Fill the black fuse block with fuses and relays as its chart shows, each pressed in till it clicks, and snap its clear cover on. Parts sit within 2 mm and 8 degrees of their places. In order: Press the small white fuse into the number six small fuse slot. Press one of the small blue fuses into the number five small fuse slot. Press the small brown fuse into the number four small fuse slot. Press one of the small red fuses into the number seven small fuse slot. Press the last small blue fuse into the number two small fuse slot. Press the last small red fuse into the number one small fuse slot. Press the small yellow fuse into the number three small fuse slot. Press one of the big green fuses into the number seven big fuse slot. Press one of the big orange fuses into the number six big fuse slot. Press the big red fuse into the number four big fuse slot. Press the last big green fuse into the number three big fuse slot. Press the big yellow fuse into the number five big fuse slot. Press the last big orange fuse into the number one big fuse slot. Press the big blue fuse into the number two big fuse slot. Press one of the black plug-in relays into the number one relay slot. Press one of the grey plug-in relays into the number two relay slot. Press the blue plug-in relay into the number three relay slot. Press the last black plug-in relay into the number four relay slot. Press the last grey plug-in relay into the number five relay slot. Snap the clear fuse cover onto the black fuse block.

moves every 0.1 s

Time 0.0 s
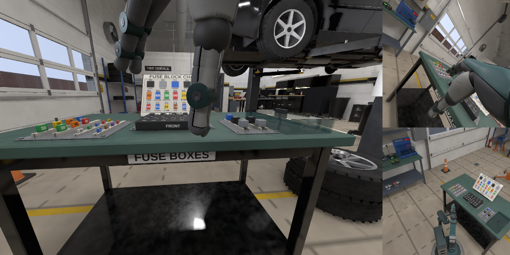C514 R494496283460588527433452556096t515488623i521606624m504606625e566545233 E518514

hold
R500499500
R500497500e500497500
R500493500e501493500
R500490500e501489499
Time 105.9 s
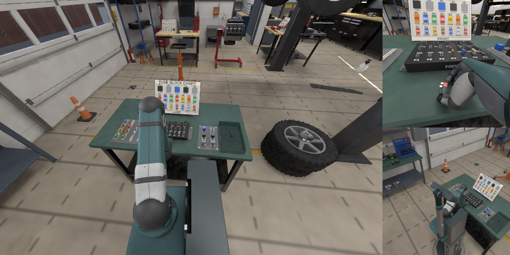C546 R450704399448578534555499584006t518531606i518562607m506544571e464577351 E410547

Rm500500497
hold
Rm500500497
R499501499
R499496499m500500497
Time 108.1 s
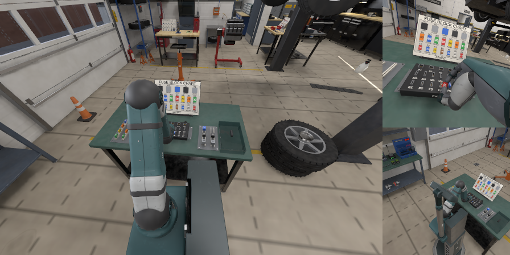C546 R461672404463588531545487589006t518531607i518561608m506544566e471549328 E410547

R546491517501499486500t501503498m500501500
R547492514500499486500i501496498m500501499
R548492512499499486500t500504498m500501498
R546492510499498486500i501495497m500500497
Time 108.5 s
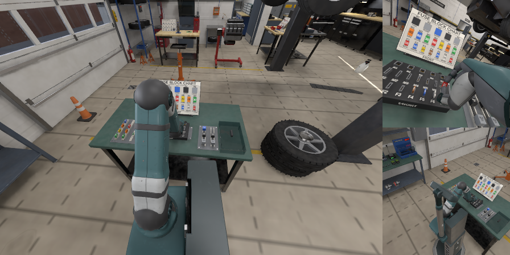C546 R481668410481593531539478589007t519532606i518562608m506545565e478549326 E410547

R539493508499497486500t500505498i501494497
R531494505499495487500
R523496504498494486500
R516497502498492486500
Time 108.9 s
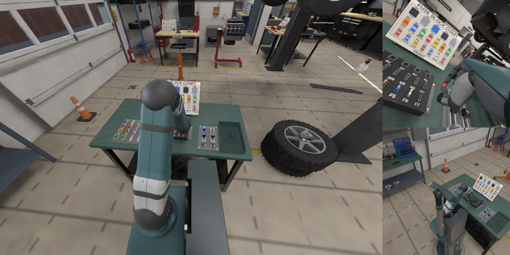C546 R495666413498596528528473592007t518531607i518561608m506545563e482548325 E410547

R507499501498490486500
R501499500498489486500t500503498i501496498
R499500500498489486500t500502499i500498499m500500501
R498500500498489487500m500500502
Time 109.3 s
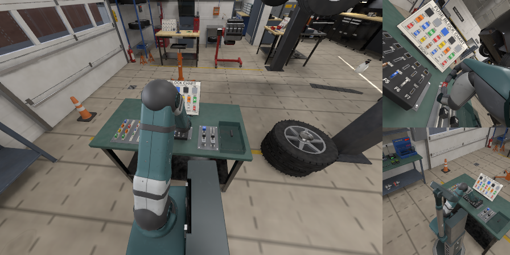C546 R497666413514595526507473596007t518531607i518561608m506545563e482548325 E410547

R498501500498489487500
R498500500498489487500m500500502
R498500500498489486500
R498500500499489486500
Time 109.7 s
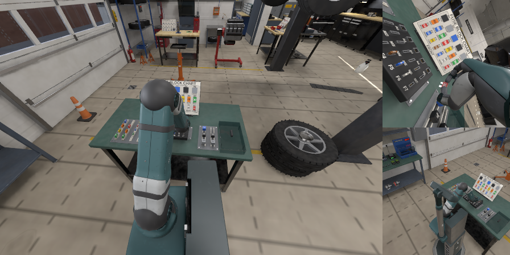C546 R497666413528592527486476596007t518531607i518562608m506545566e481548325 E410547

R498501499499489487500
R498501499498489487500
R498501500498489486500
R499501500498489486500
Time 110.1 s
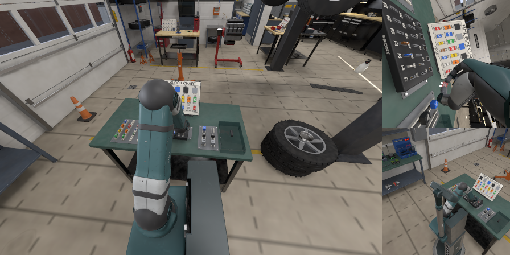C546 R497666413542585531466483592007t518531607i518562608m506545566e481548326 E410547

R499501499499489486500
R499501499499489486500
R498501499499489486500
R499501499498490488500
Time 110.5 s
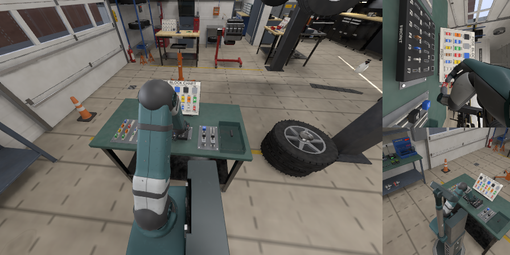C546 R497666413553576537448494586007t518531607i518562608m506545566e480549326 E410547

R499501499499494492500
hold
R500500500
hold
hold
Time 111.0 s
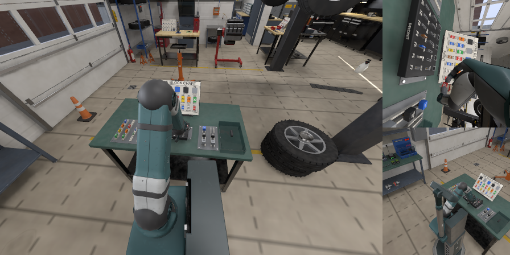C546 R497666413556572540444499583007t518531607i518562608m506545566e480549327 E410547

B505500500
B513500501
B524500502
B533500502
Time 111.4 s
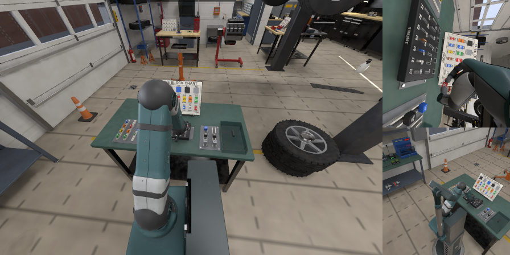C546 R496666413556572540444498583007t518531607i518562608m506545566e479549327 E410547

B542500502
B549500503
B556500503
B561500504
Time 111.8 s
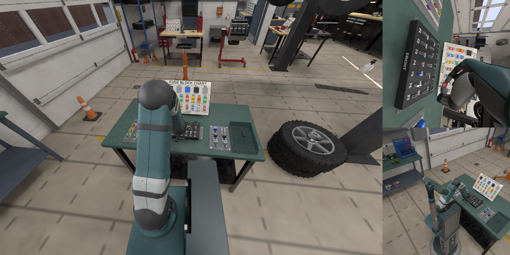C546 R496666413556572540444498583007t518531607i518562608m506545566e476549327 E410547

B565500504
B568500504
B569500504
B570500504
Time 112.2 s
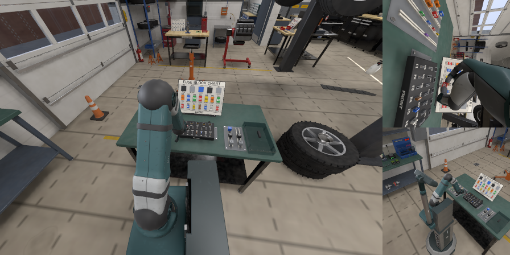C546 R497666413556572540444498583007t518531607i518562608m506545566e480549327 E410547

B569500504
B565500503
B561500503
B556500503
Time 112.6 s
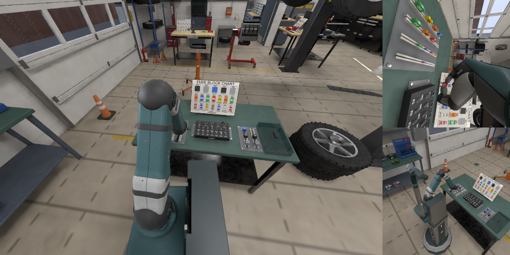C546 R497666413556572540444499583007t518531607i518562608m506545566e480549327 E410547

B549500503
B541500503
B533500502
B524500502
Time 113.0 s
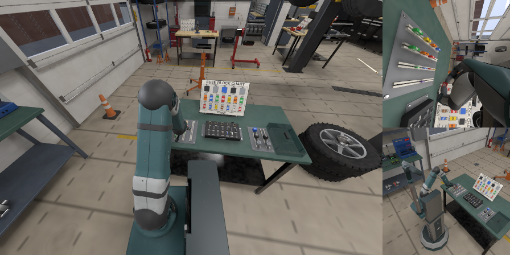C546 R497666413557572540444499583007t518531607i518562608m506545566e480549327 E410547

B514500501
B506500499
B506500492
B514500483
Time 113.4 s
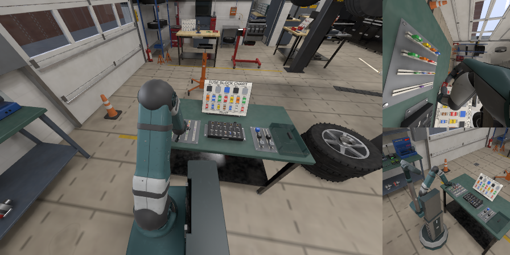C546 R496666413556572540444498583007t518531607i518562608m506545566e479549327 E410547

B524500473
R497500500 B533499464
R500500500 B541499455
B548498448
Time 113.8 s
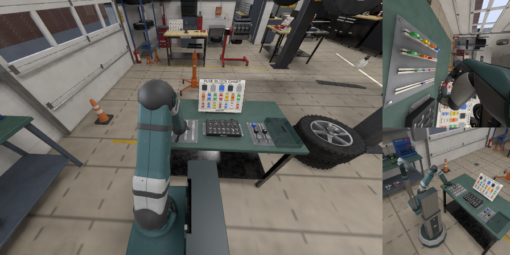C546 R497666413556572540444498583007t518531607i518562608m506545566e479549327 E410547

B555497441
R499500500 B560497435
B565496431
B567496427
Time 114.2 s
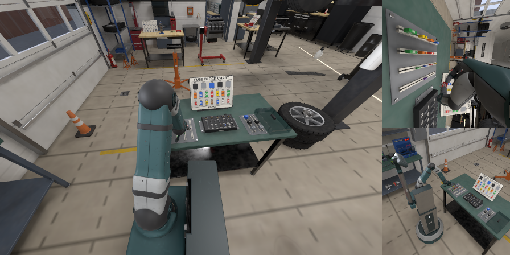C546 R497666413557572540444499583007t518531607i518562608m506545566e480549327 E410547

B570495425
B571495424
B570495424
B568495427
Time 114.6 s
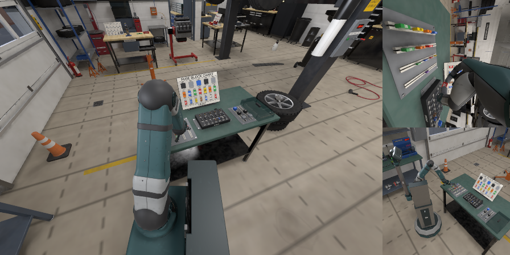C546 R497666413557572540444499583007t518531607i518562608m506545566e480549327 E410547

B566495431
B562496435
B557497441
B550497447
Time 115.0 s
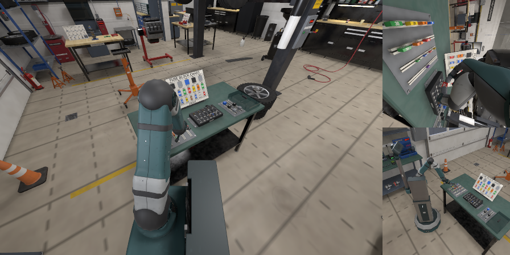C546 R497666413557572540444499583007t518531607i518562608m506545566e480549327 E410547

B543497453
B535498462
R500500500 B527499474
B518499483
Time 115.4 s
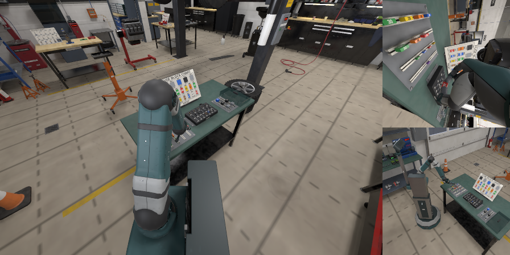C546 R497666413557572540444499583007t518531607i518562608m506545566e480549327 E410547

B509499490
R501500500
hold
hold
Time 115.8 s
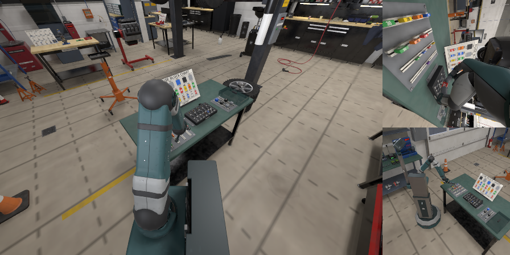C546 R496666413556572540444498583007t518531607i518562608m506545566e479549327 E410547

hold
hold
hold
hold
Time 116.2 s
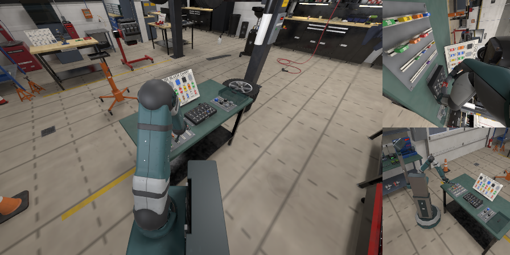C546 R497666413556572540444498583007t518531607i518562608m506545566e480549327 E410547

hold
R504500510
R509501521500501500500
R513505530
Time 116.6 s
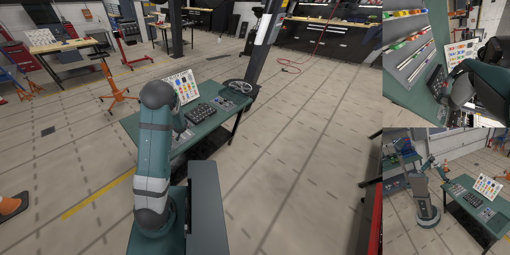C546 R498666417557572539444499583007t518531607i518562608m506545566e480551329 E410547

R513510532500501500500
R508523521500501500500i500497499m500499501
R503536508t500503498i501496498
R500543501m500500499
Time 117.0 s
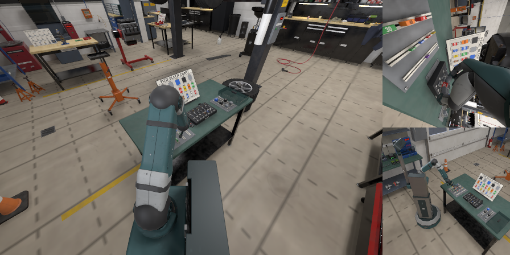C546 R502676426557573538446499584006t518531607i518561608m506544567e483560338 E410547

R499543500t499502499i500497499
R499539499m500500499
R499533499m500500501
R499524499
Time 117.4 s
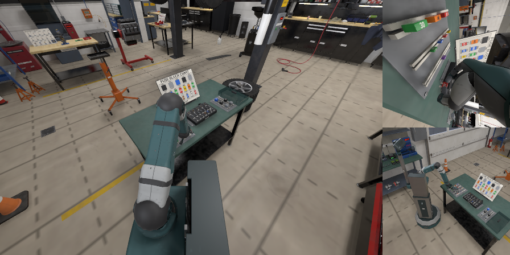C546 R502692426557572538446499584006t518532607i518562608m506544566e484572347 E410547

R499515500
R499508500
hold
hold
